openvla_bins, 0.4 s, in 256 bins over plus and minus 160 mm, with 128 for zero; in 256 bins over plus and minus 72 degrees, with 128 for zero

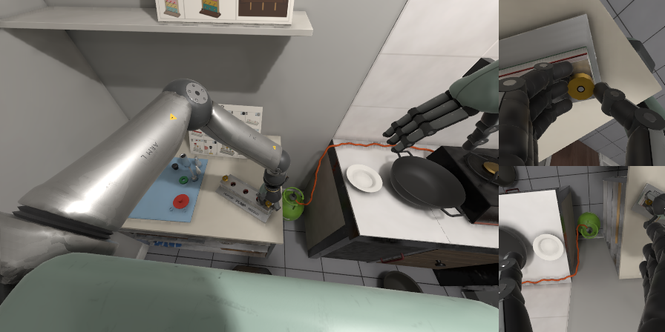R 376 -51 339, 0 60 80, -99 -8 6, 126, tips 0 -75 145, 23 74 147, 0 74 147, -23 74 147. L 87 167 745, 0 60 80, 60 63 -48, 25, tips 0 21 145, 23 -18 146, 0 -22 147, -23 -17 146. Base. Camera 1602, 0 -60 -80

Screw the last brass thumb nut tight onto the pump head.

128 128 128 128 128 128 255 128 128 128 128 128 128 128 128 128 128 128 128 128 128 128 128 138 141 53 128 135 130 128 128 128 128 123 129 128 127 128 128 128 128
